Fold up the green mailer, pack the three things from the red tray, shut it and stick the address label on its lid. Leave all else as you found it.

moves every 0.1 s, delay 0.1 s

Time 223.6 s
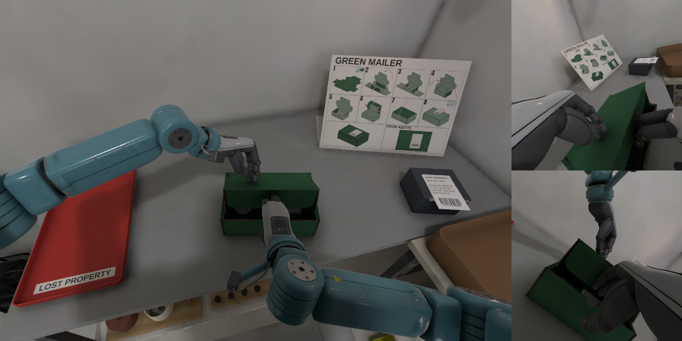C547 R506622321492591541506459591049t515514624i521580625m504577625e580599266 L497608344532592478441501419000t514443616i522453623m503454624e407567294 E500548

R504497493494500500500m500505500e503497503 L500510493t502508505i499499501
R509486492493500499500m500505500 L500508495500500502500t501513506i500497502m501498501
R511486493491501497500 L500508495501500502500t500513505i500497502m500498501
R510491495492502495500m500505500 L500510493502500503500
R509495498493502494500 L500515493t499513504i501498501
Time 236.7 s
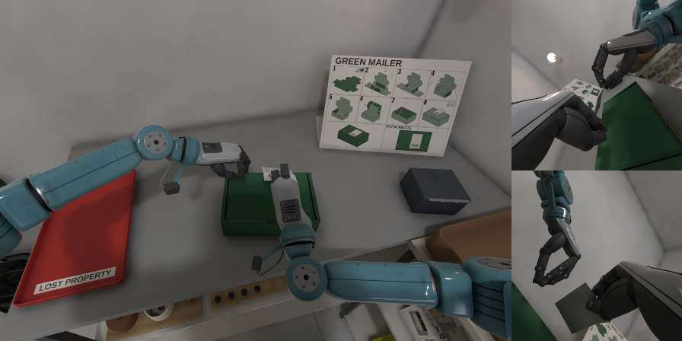C547 R513603340503542591482411542000t516540623i521551623m505547619e587591274 L491612350536593511411537472000t514461623i521452625m504451624e402571289 E500548

R500509500e499499502 L507501501
R499509500500500500500 L506500501
R500508500 L507500501
R500508499 L507501501500499500500
R500508499 L507501501
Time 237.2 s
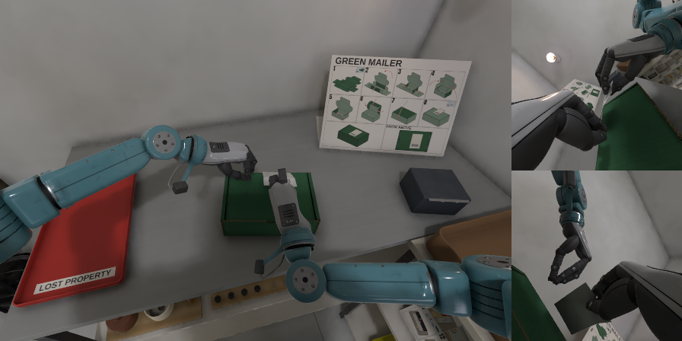C547 R513607340505542591477412542000t516540623i521551623m505547619e587590275 L495613351536593511412537472000t514461623i521452625m504451624e405571291 E500548

R500508498499500500500 L506500501
R500508497498500500500 L507499501
R500509496496500500500 L507500501
R500511496495500500500 L507500501
R500512495493500500500 L506500501
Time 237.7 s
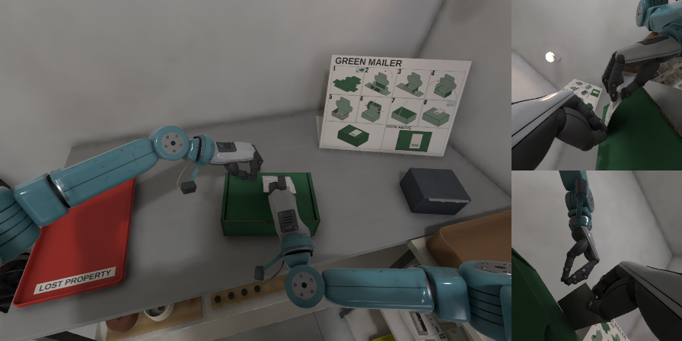C547 R513612339505545589477414545000t516540623i521551623m504547619e587592273 L498613351536593511412537472000t514461623i521452625m504451624e407571292 E500548

R500513494490500500500 L506500501
R500513494488500500500 L507501501500499500500
R500512495489500499500 L507501501
R500508497
R500502498498500500500 L501500500
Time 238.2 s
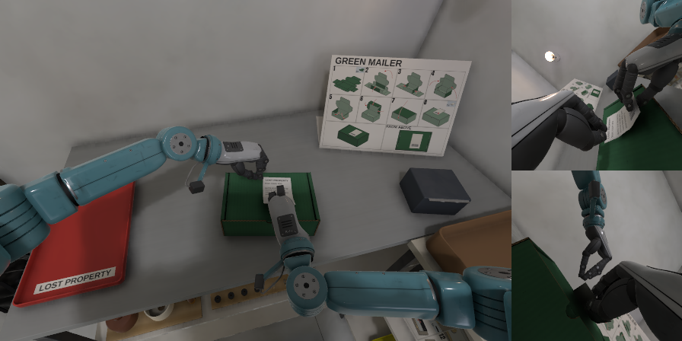C547 R513619335505560580477423560000t516540623i521551623m504547619e588593272 L502613352535593512412537471000t514461623i521452625m504451624e410572293 E500548

R500500499
hold
L502500499499500500500
L508502499496501500500
L516504499493501500500
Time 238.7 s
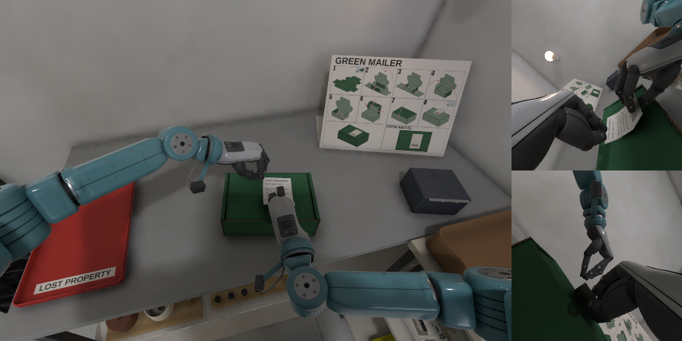C547 R513619335505561579477424560000t516540623i521551623m504547619e588593271 L502613351535593511412537471000t514461623i521452625m504451624e410572293 E500548

L520506499492500500500
L520508498493500500500e520499508
L517512497495501500500
L515515497497500500500
L509516498
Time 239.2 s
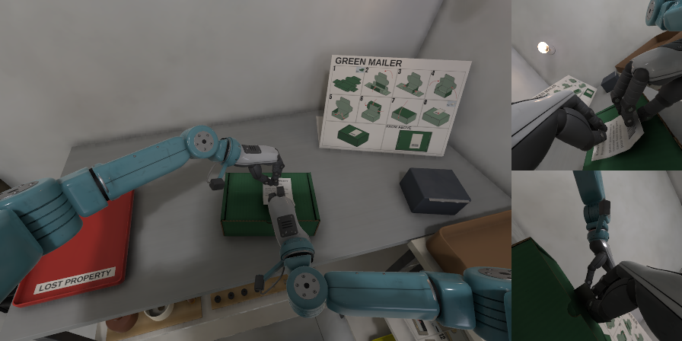C547 R513619335505561579477424560000t516540623i521551623m504547619e588593271 L512618350536593498411533468000t514461623i521452625m504451624e420572297 E500548

L503514500500500500500
L499514500
L499516498t502486495i499507496m500504498
L500516498t503476488i498516491m501509495
Lt505470484i498521488m501511495
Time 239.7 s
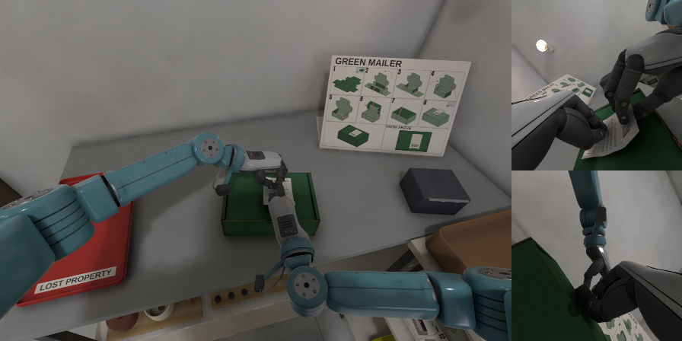C547 R513619336505561579477424560000t516540623i521551623m504547619e588593272 L514622350537593499412534467000t514457622i522451625m504451624e424575296 E500548

Li498520488
hold
R501500501498501501500t499516493i500498499m500495497
R502499502493507505500t500506498i500499500m500498499e493502503 Li498522488
R503497504487515510500t500499500i500501500m500501500
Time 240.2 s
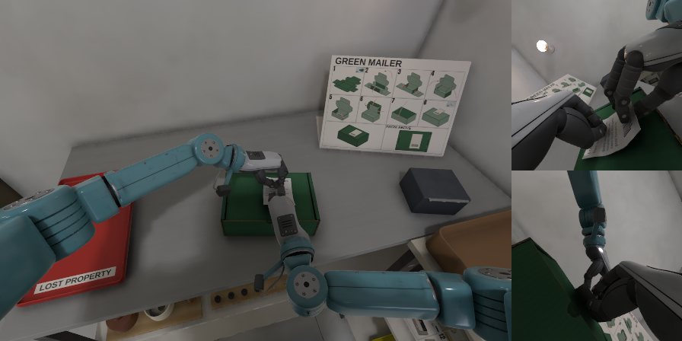C547 R513619335505563578479425562000t516540623i521552624m504548619e588593272 L514622351537593500412535467000t515455622i521450625m507452623e424575296 E500548

R503496506482518513500t500498500i500501500 Lt505471485
R503496507480518514500t499498500i500502500m500502500
R503497508480517515500t499498500i500503500m500502500e480507499
R504498508479516516500t498494500i500506500m500507501e478513490
R505499507479514517500t498491500i500509501m500514504e475518482
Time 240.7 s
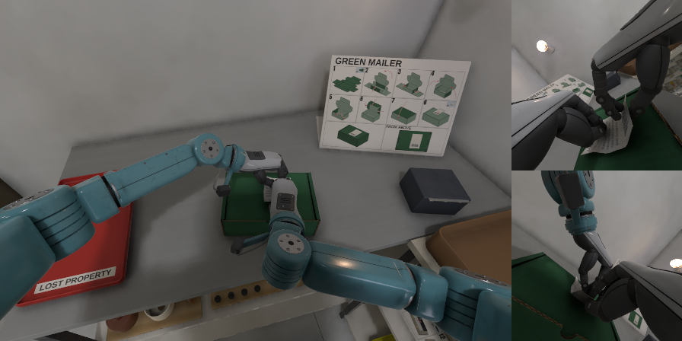C547 R514619337506587550519450585002t517535624i521555624m504551620e578596273 L514622351537593500412535467000t515454622i521450625m507451623e424575296 E500548

R506500506481512516500t497491500i500509501m500513504e476515485
R505501505483509513500t497492500i500506501m500508503e480507494
R504501503485506509500i500503501m500503502e478506493
R503500499491503504500e483506492
R501498494t498500500
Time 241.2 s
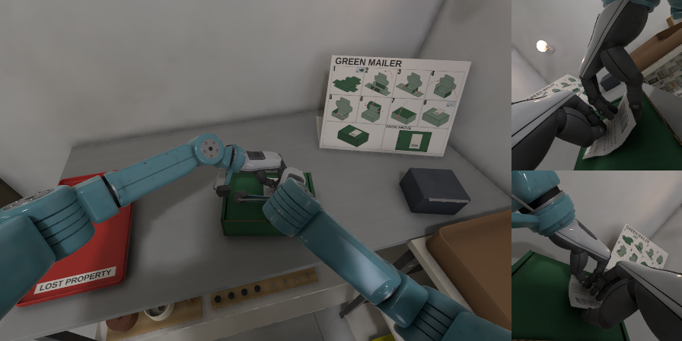C547 R516619338490598519543487589025t516525624i521565625m504565625e566603266 L514622351537593500412535467000t515454622i521450625m507451623e424575296 E500548

R500493491504499498500t499503500i500499500 L499514497
R499490491509497496500t501509499i500496499m500499500
R498486491513496494500t501511498i500495498m500498499
R498484491515495494500t500499500i500501500m500501500
R499490495510497496500t500496501i500504501
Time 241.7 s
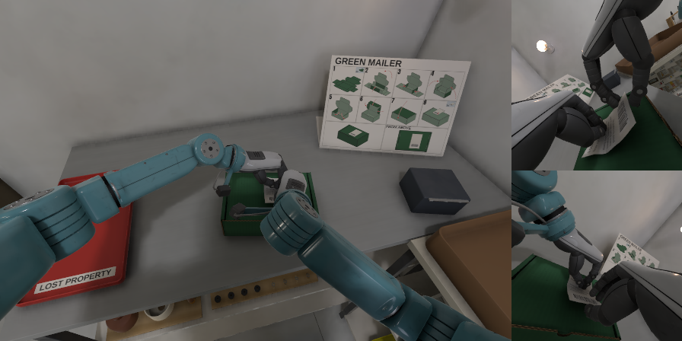C547 R516613333495595532538472588014t515533623i521561624m504564625e566604263 L514622351537593500412535467000t515454622i521450625m507451623e424575296 E500548

hold
hold
hold
hold
hold
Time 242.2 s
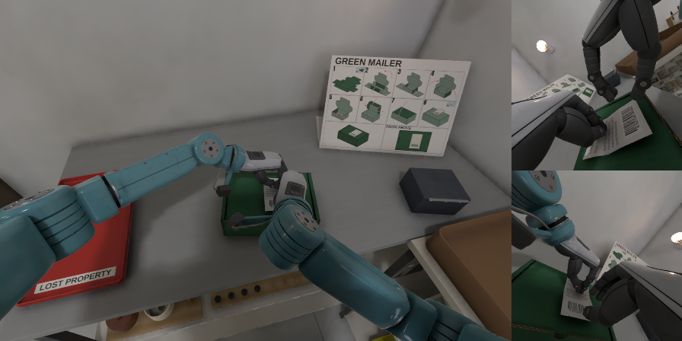C547 R515612333497593538536466587022t515528624i521565625m504566625e568605262 L514622351537593500412535467000t515454622i521450625m507451623e424575296 E500548

R501501502
R501501503
hold
hold
hold
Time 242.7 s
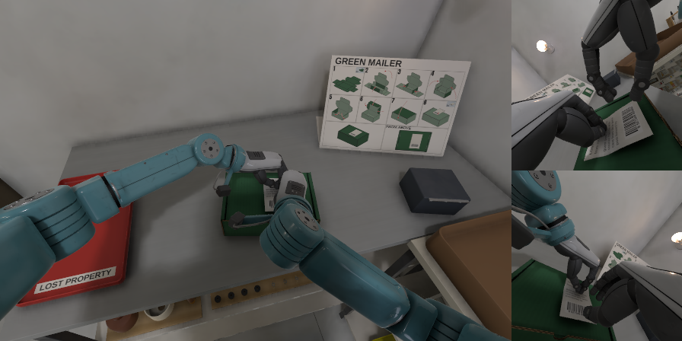C547 R516612333497593537536466587022t515528624i521565625m504566625e568605262 L514622351537593500412535467000t515454622i521450625m507451623e424575296 E500548

R499500502503497497500t500505500i500495500m500495500 L499510497
R497500504506494494500 L499505498
R496500504507494493500i500495500m500495500 L499501498
R496500503507494493500t500504500i500495500m500495500 L500497499i497523488
R496500504506494493500i500495500m500495500 L500495501
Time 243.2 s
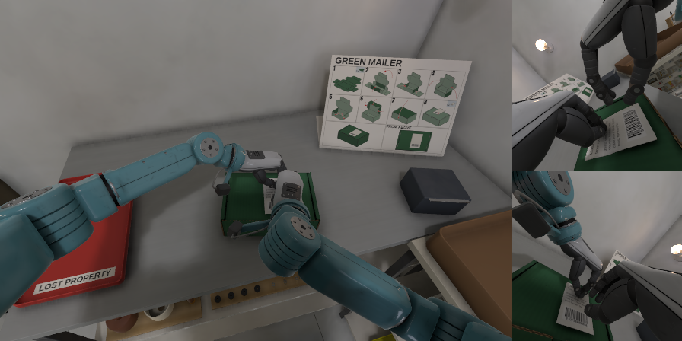C547 R514611334502589545526456586012t515533624i521560625m504560625e570604262 L514621350536593499412533467000t515454622i521450625m508451625e424575296 E500548

R497501505506494494500t500503500i500495500m500495500 L500493505m497511494
R497503507507493494500t500504500i500495500m500495500 L500495508
R497507510506494494500i500495500m500495500 L500498509
R498514516504496496500t500504500i500495500m500495500 L500503508t503474486i497521489m496509495
R499520520t500504500m500497500 L499507506t502482491i498515493m496506497
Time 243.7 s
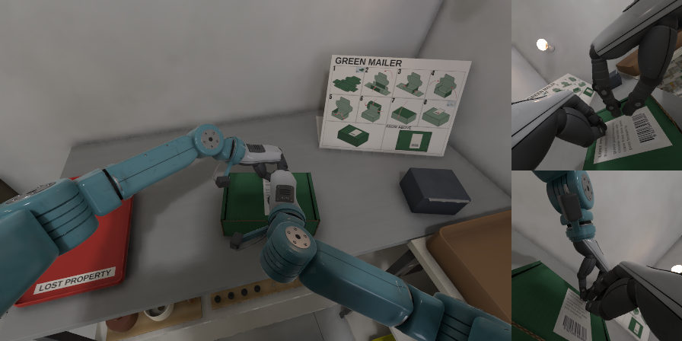C547 R513613339507583555511445583000t516538624i521553626m504553625e574603264 L514619353536593498411533467000t515454622i522450625m508451625e426573297 E500548

R500520514t499504500 L500509503t501490495i499510496m498503499
R500517506t500503499i500496498m500498499 L500509501t502499498i501504498m501500500
R500514501t501513495i499490496m501496498 L500508500t502504500i503500500m500497501
R500512499t502516493i499489495m501495497 Lt500504500m500497502
R500508496t501509497i499493497m500498499 L499507500
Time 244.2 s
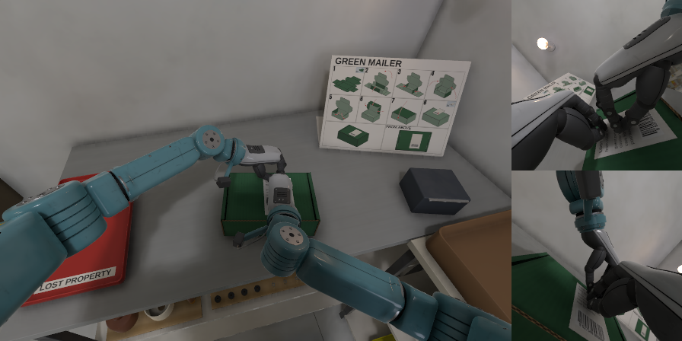C547 R513622344506583556510444582000t515543623i522551626m504549625e573603265 L514622355536593499412534467000t514457622i522449625m503452623e429574297 E500548

R500506492t503517493i498486494m500494497 L499507501
R500505489t503519490i497483492m500492496 L499507502
R501505487t501511495i497488495m500495498 L499507503i500501500m499496503
R501504488t501503498i497491497m500496499 L499507504
R501504488t501499500i499494498m501498499e503501496 L498507504
